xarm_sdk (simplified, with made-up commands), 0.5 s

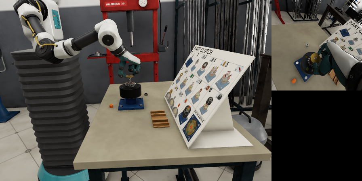R 535 -398 990, -9 15 -99, 86 51 0, 22, tips 17 21 107, 17 71 107, 6 45 62, -10 43 55, -22 42 51. Base. Camera 577 -1162 1185, -2 95 -32, 100 0 -5
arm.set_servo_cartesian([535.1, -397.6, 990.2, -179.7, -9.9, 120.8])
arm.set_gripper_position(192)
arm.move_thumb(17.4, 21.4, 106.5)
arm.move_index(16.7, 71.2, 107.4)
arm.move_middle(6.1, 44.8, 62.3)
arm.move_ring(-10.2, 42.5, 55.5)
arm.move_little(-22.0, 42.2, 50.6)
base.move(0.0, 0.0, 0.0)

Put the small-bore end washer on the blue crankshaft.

arm.set_servo_cartesian([534.6, -402.1, 982.2, -179.8, -9.5, 120.8])
arm.set_gripper_position(59)
arm.move_thumb(17.3, 26.9, 104.6)
arm.move_index(17.7, 65.1, 105.3)
arm.move_middle(6.2, 44.9, 62.3)
arm.move_ring(-10.7, 42.0, 56.0)
arm.move_little(-21.4, 41.7, 50.9)
base.move(0.1, 0.2, 0.0)
